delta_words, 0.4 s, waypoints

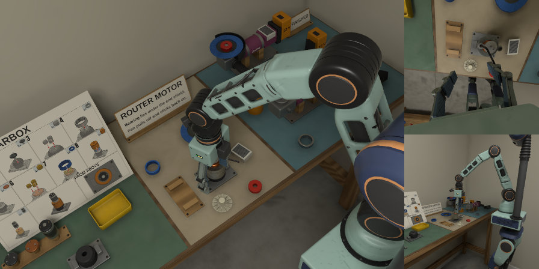R -63 988 605, 0 100 0, 53 0 85, 88. Base. Camera 1118, -8 80 60, 100 10 0

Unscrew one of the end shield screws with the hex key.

R left 40 away 70 cw 11 B500500500
